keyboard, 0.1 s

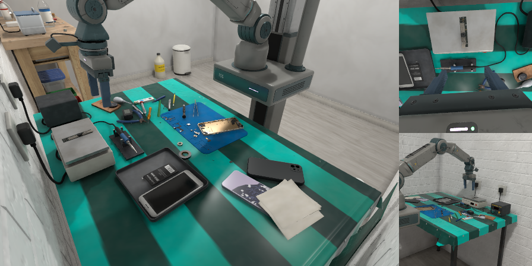R -278 285 581, -8 99 -6, -65 0 76, 79. Camera 455, 1 57 82, 100 -1 0

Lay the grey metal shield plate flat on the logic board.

-
